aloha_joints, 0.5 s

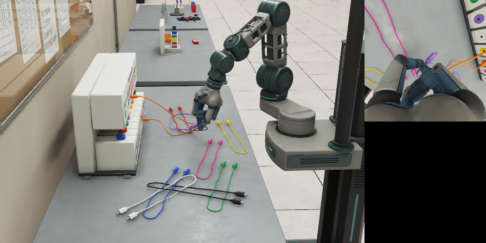R joints 69 -102 -2 132 12 33 102, 434 -20 94, 31 0 -95, 21 -97 7, 0, tips 0 -17 155, -23 0 94, 0 -2 148, 14 0 121. Torso joints 576. Base. Camera 565 1698 789, -3 -93 -37, -100 4 -1
[1.198, -1.780, -0.028, 2.306, 0.209, 0.584, 1.787, 0.00, 0.000, -0.017, 0.155, -0.023, 0.000, 0.094, 0.000, -0.002, 0.148, 0.014, 0.000, 0.121, 0.576, 0.000, 0.000, 0.000]

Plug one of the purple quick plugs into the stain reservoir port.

[1.071, -1.461, 0.284, 2.014, 0.146, 0.488, 1.837, 0.00, 0.000, -0.007, 0.150, -0.024, 0.000, 0.098, 0.000, -0.004, 0.147, 0.020, 0.000, 0.111, 0.575, 0.000, 0.000, 0.000]
